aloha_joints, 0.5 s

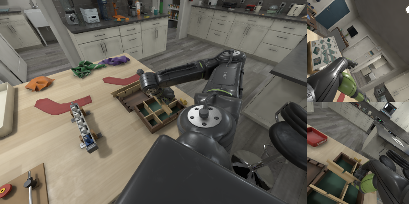R joints 72 93 -86 135 60 -112 156, 263 -469 129, 11 -6 -99, -39 -92 1, 2, tips 15 38 124, 24 55 125, 6 55 126, -10 42 56, -22 42 51. L joints 62 26 -22 133 14 -91 127, 506 139 530, 73 -67 8, -68 -74 2, 96, tips 15 12 123, 21 -106 124, 4 -106 125, -13 -107 122, -28 -104 102. Torso joints 461. Base. Head -57 46. Camera 65 -69 586, 37 -58 -72, -84 -54 0
[1.082, 0.455, -0.386, 2.313, 0.236, -1.583, 2.225, 1.00, 0.015, 0.012, 0.123, 0.021, -0.106, 0.124, 0.004, -0.106, 0.125, -0.013, -0.107, 0.122, -0.028, -0.104, 0.102, 1.264, 1.624, -1.497, 2.364, 1.042, -1.953, 2.729, 0.02, 0.015, 0.038, 0.124, 0.024, 0.055, 0.125, 0.006, 0.055, 0.126, -0.010, 0.042, 0.056, -0.022, 0.042, 0.051, 0.461, 0.000, 0.000, 0.000, -1.000, 0.809]

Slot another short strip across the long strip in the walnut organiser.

[1.082, 0.455, -0.386, 2.315, 0.236, -1.584, 2.225, 1.00, 0.015, 0.012, 0.123, 0.021, -0.106, 0.124, 0.004, -0.106, 0.125, -0.013, -0.107, 0.122, -0.028, -0.104, 0.102, 1.212, 1.579, -1.533, 2.317, 1.010, -1.918, 2.743, 0.00, 0.016, 0.048, 0.121, 0.023, 0.050, 0.124, 0.005, 0.050, 0.123, -0.010, 0.042, 0.056, -0.022, 0.042, 0.051, 0.461, 0.000, 0.000, 0.000, -0.999, 0.809]
